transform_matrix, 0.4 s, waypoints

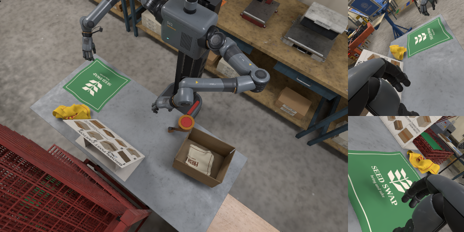R 379 -546 111, 0 1 -100, 88 48 1, 50, tips 17 14 124, 27 80 125, 6 80 124, -16 80 121. L 486 160 288, 0 1 -100, -38 93 1, 50, tips 17 -14 124, 27 -80 125, 6 -80 125, -16 -80 121. Base. Camera 907 447 1299, -37 -19 -91, -58 81 7
right matrix: -0.482 0.876 0.002 0.379 0.876 0.482 0.014 -0.546 0.011 0.008 -1.000 0.111; gripper: 0.050; thumb: 0.017 0.014 0.124; index: 0.027 0.080 0.125; middle: 0.006 0.080 0.124; ring: -0.016 0.080 0.121
left matrix: -0.926 -0.378 -0.003 0.486 -0.378 0.926 0.008 0.160 0.000 0.009 -1.000 0.288; gripper: 0.050; thumb: 0.017 -0.014 0.124; index: 0.027 -0.080 0.125; middle: 0.006 -0.080 0.125; ring: -0.016 -0.080 0.121
base: 0.000 0.000 0.000

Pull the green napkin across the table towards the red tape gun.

right matrix: -0.496 0.868 -0.001 0.376 0.868 0.496 0.007 -0.549 0.007 0.003 -1.000 0.104; gripper: 0.049; ring: -0.016 0.081 0.121
left matrix: -0.897 -0.443 -0.004 0.469 -0.443 0.896 0.005 0.070 0.001 0.006 -1.000 0.277; thumb: 0.017 -0.013 0.124
